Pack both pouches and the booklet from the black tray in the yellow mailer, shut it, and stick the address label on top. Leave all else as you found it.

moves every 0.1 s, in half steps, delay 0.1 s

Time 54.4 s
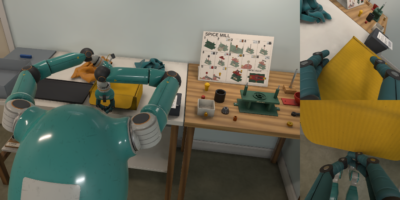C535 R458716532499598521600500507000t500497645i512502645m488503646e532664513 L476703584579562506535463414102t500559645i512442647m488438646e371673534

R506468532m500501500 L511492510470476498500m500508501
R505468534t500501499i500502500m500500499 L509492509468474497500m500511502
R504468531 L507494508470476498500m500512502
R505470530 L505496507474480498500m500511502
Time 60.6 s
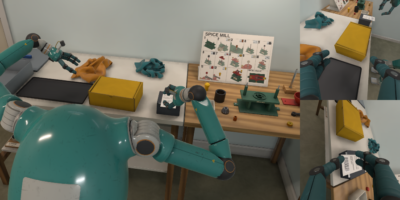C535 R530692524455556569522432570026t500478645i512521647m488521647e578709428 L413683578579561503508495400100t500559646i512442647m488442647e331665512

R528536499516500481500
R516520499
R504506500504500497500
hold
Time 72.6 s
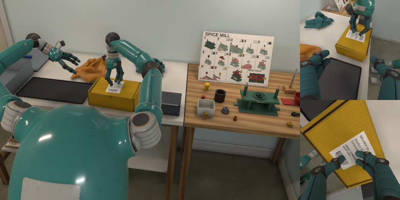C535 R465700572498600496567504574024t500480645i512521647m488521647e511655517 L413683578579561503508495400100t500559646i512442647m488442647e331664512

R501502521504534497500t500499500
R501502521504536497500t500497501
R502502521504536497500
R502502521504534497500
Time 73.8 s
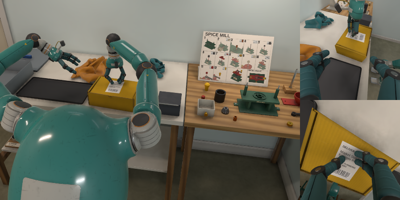C535 R465703578500600500594500533022t500480645i512519647m488519647e506656517 L413683578579561503508494400100t500559646i512442647m488442647e331664512

R495516461
R497524480
R497504489
R495488479
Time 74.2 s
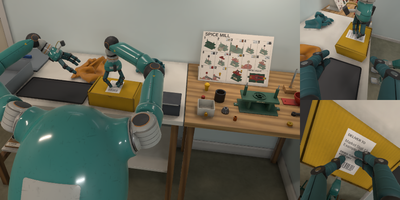C535 R464704571500600501594500533022t500480645i512518646m488519647e514657517 L413683578579561503508495400100t500559646i512442647m488442647e331664512

R494486463
R493496452
R494516463
R497526485
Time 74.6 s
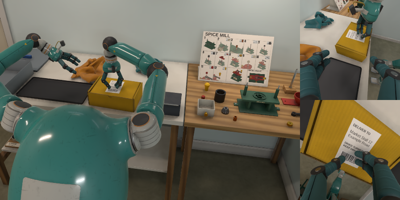C535 R463703564500600500594500533022t500480645i512519647m488519647e518656516 L413683578579561503508495400100t500559646i512442647m488442647e331664512

R497520496
hold
hold
R501490498t500489500i500510500m500509500
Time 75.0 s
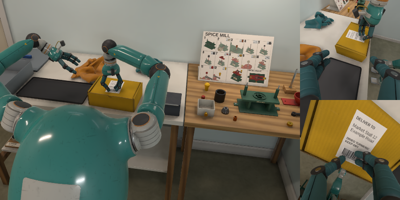C535 R463704562500600501594499533022t500480645i512519646m488519646e520657516 L413683578579561503508495400100t500559646i512442647m488442647e331664512

R506464497499500502500t500478500i500521500m500520500
R535444489507500504500t500475500i500526500m500524500
R567444476515500506500t500484500i500517500m500517500
R588450469520502508500
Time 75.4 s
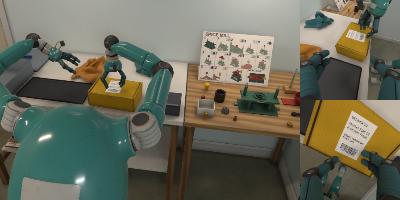C535 R467697560499600504594500533062t500459646i512539647m488538647e523654514 L413683578579561503508494400100t500559646i512442647m488442647e331664512

R597456465525504508500
R598460463527504509500
R597460460528504510500
R597460460528504510500
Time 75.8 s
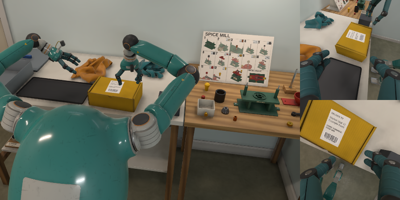C535 R485688553494598521595499531070t500456646i512543647m488543647e549651502 L413683578579561503508495400100t500559646i512442647m488442647e331664512

R594462463527504509500e596488397
R582468468523502507500
R564474477519502507500
R536486487510502503500
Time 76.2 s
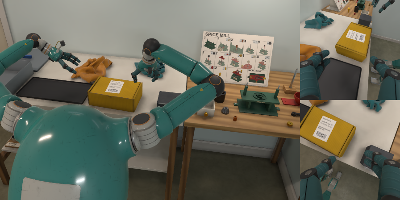C535 R506679545488590543596500528070t500456646i512543647m488543647e569649481 L413683578579561503508495400100t500559646i512442647m488442647e331664512

hold
hold
hold
hold
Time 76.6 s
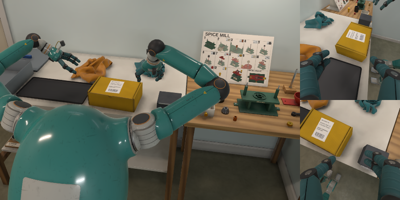C535 R509678544487588545596499528070t500456646i512543647m488543647e573649475 L413683578579561503508494400100t500559646i512442647m488442647e331664512

hold
hold
hold
hold
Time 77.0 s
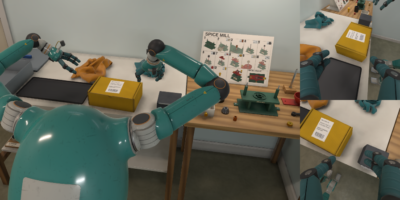C535 R509678544488588545596499528070t500456646i512543647m488543647e573649475 L413683578579561503508495400100t500559646i512442647m488442647e331664512

hold
hold
hold
hold
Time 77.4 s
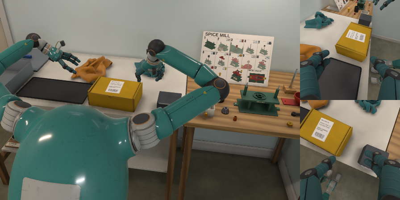C535 R509678544488588545596499528070t500456646i512543647m488543647e573649475 L413683578579561503508495400100t500559646i512442647m488442647e331664512

done
